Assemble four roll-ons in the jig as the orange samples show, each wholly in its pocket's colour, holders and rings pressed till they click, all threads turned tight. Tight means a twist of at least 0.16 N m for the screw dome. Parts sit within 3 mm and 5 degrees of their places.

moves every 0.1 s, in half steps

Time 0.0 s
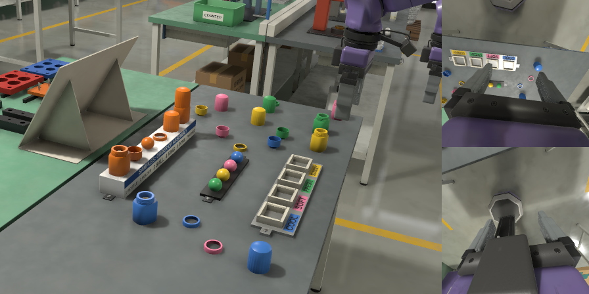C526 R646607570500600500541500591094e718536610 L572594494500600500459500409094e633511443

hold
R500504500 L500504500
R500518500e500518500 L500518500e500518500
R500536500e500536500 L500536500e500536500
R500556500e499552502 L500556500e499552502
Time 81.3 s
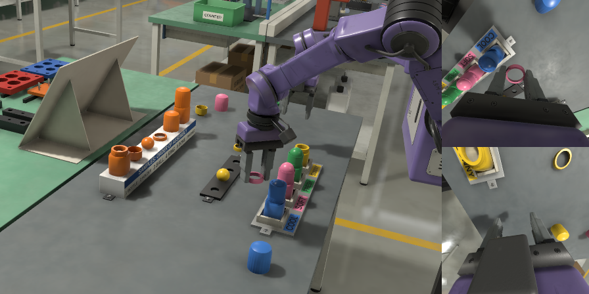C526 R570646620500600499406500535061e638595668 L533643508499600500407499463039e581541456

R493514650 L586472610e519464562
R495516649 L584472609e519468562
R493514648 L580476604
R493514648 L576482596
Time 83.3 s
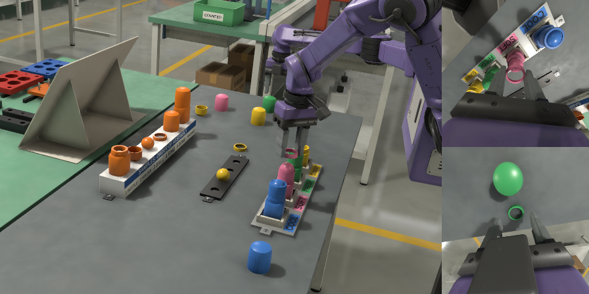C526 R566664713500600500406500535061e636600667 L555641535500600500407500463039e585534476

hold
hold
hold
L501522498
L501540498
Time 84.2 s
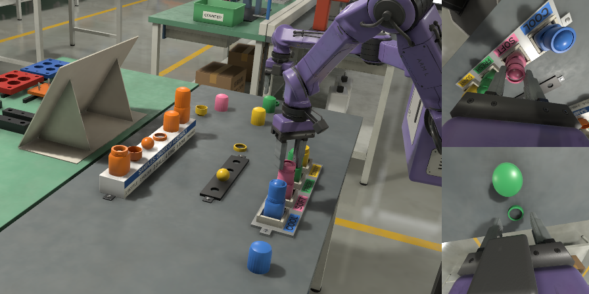C526 R566664713500600500406500535061e636601667 L555649535500600500407500463039e582536480

L501512498
L501506498500500500510
L500502500500500500509
hold
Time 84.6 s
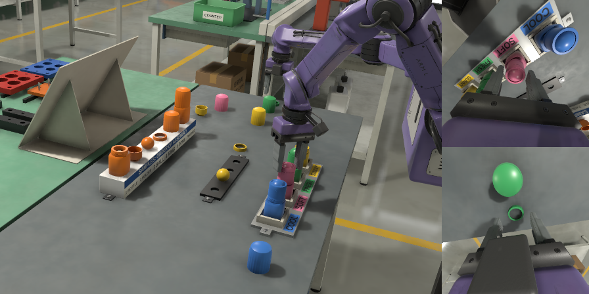C526 R566664713500600500406500535061e636601667 L555650535500600500407500463048e582537481

hold
L500496500
L500484500
L500472500
L500472500
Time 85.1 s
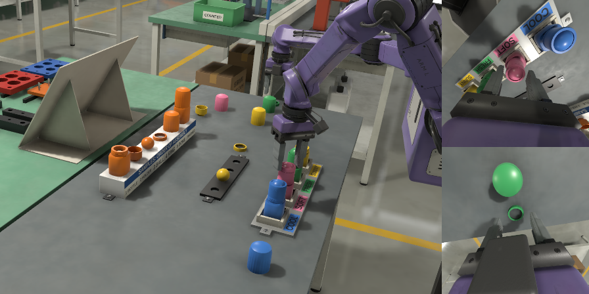C526 R566664713500600500406500535061e636601667 L555648535500600500407500463048e582536480

hold
hold
hold
hold
L500500500500500500484
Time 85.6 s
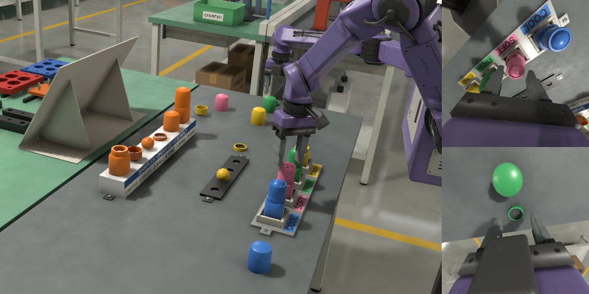C526 R566664713500600500406500535061e636601667 L555646535500600500407500463048e583535479

hold
hold
hold
L500506500
L500518500
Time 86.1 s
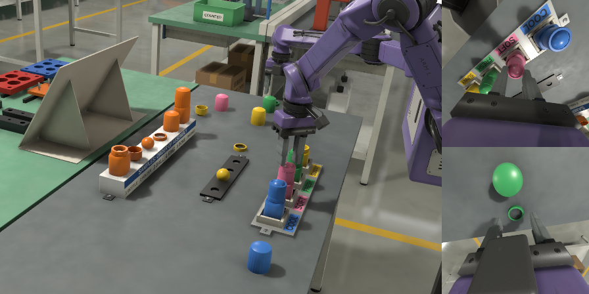C526 R566664713500600500406500535061e636601667 L555646535500600500407500463032e583535479

L500526500
L500530500
L500526500e485512509
Re501510498
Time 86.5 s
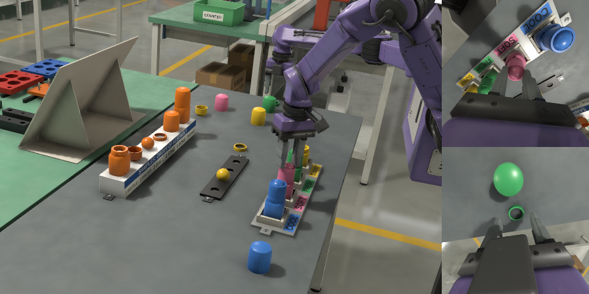C526 R567664713500600500406500535061e636600667 L555648535499600500407499463032e582536481

R497502501
hold
hold
hold
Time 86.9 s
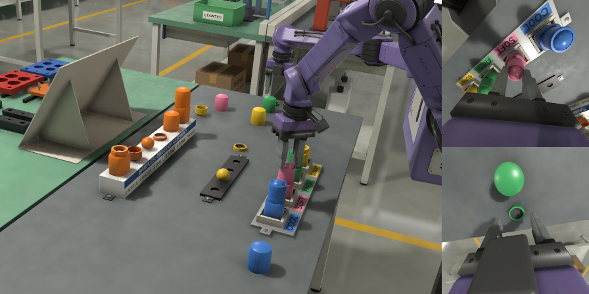C526 R567664713500600500406500535061e636602667 L555648535499600500407499463032e582536480

hold
R493524500 L501512498
R492546502 L501498498
R492560502 L501490498
R494554501 L500482500
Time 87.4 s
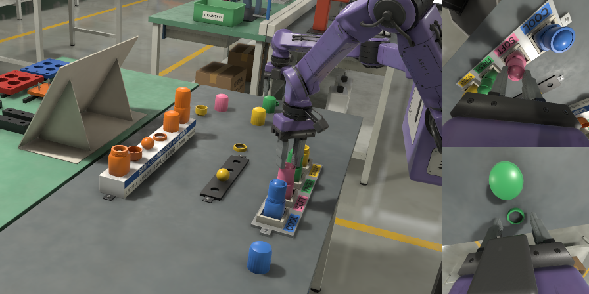C526 R566669713500600500406500535061e635603666 L555648535500600500407500463032e582536480

R500534500 L500478500
R501516498502500501472
hold
R500502500
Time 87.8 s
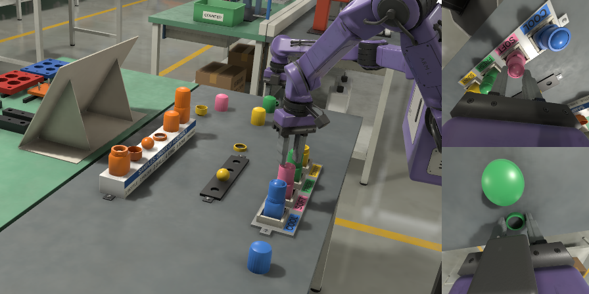C526 R566673713500600500406500535044e634605665 L555645535500600500407500463032e583535479

hold
R501496498 L499496494500498500534
R499468497500500500492 L495486475500486500500
R500434493 L486476448500470500500
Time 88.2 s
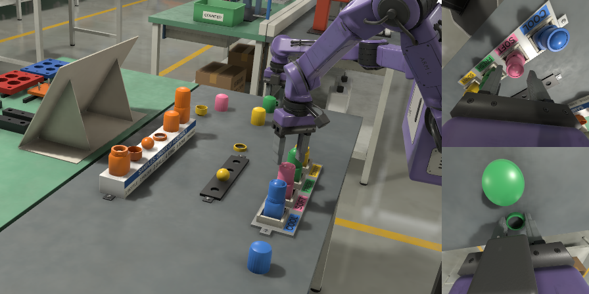C526 R566673713500600500406500535040e634604666 L555645535500600500408500462066e584535478

R498398473 L477476414500452500500
R501382451 L470484388500440500500e538486437
R499390416 L466494371500434500500e537490436
R499412390 L463500365498430499500e535494439
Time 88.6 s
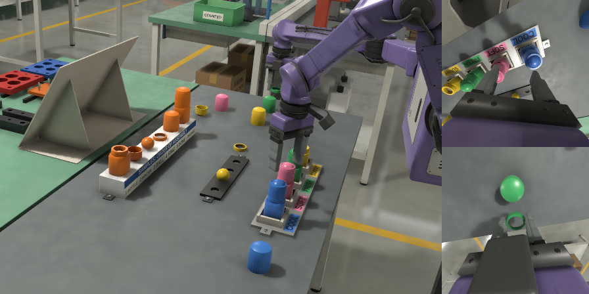C526 R565656707499600501406499535040e641598668 L550642519500600501422500437066e589532469

R497440367 L462504364498430499500
R499464354 L462506364498428499500
R499478347 L462508364498428499500
R498484344 L463508362497428501500
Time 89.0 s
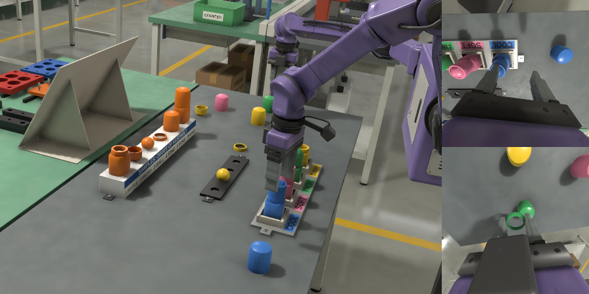C526 R565648685499600501406499535040e648596670 L544642498501600501452501412066e594531460

R499486342e504500498 L463510362497428501500
R499486342e491500499 L462516364497430501500
R499488342e482500498 L464532375499428502500
R498486344e470496495 L468546391499430502500
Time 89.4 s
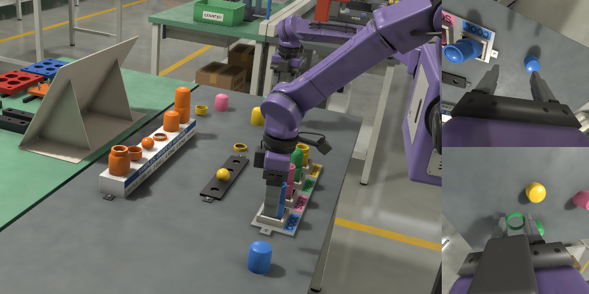C526 R565646661499600501406499535040e648595670 L538645477500600501489501401066e595532456

R496486343e462498492 L478560419497436501500
R498486344 L486562448497446501500
R498486344498500499500 L493552474497464501500
R500486345 L498534489
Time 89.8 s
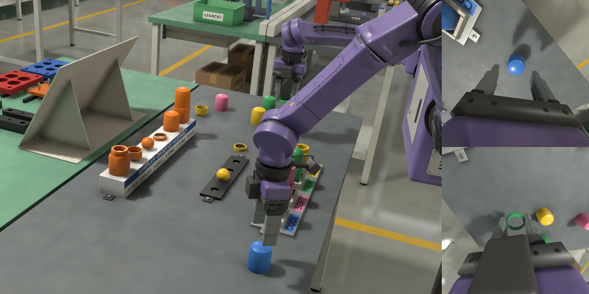C526 R564643637500600501406499535040e641594669 L535654467500600500521500402066e589535457

R498486344e423488476 L499518497
R498486344498500499500e414488468
R498486344e411492464
R499486347
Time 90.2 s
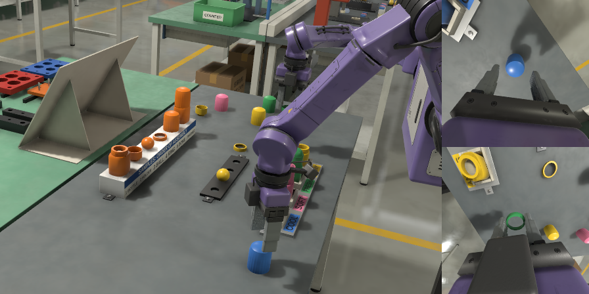C526 R563641612500600501406500535040e628592664 L535656466500600500524500403066e587536458

R499486347
R499486347e400480433
R499484347e403476426
R499486347e403480414
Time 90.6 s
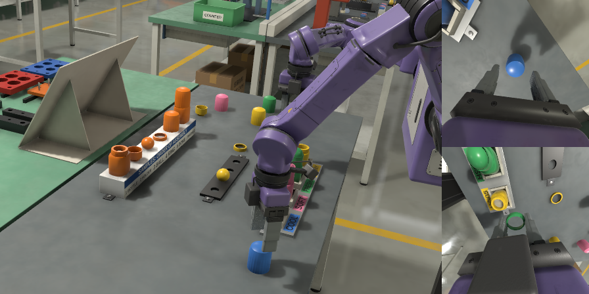C526 R563639588500600501406500535040e613589655 L535656466500600500523500403066e587536458

R500488352e413476410
R501494362e423480410
R500504386e438492419
R498514411
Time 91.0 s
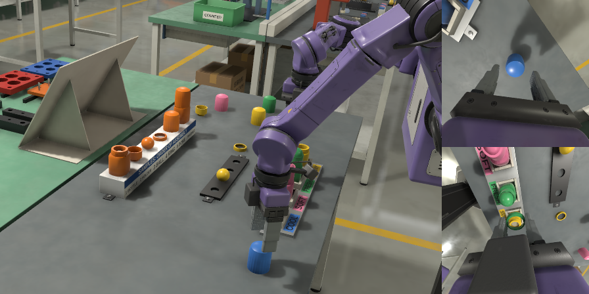C526 R563638566500600501406500535040e599585641 L535656466500600500523500403066e587536458

R498520444
R498520473
R498514492
hold
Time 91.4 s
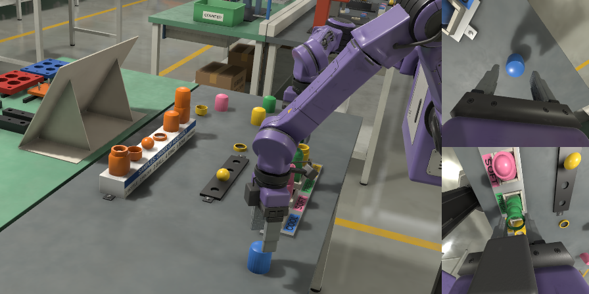C526 R562641558500600500406500535040e596587635 L535656466500600500523500403066e587536458

hold
hold
hold
R506520499
R510538499 L500500500
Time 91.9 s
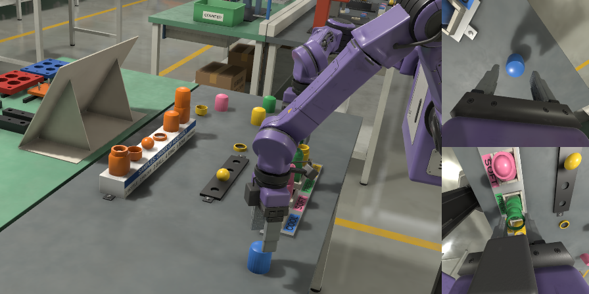C526 R562641558500600500406500535040e596587635 L535656466500600500523500403066e587536458

R510550499e499532502
R506546502e501530506
R502534501e501526506
R502522501
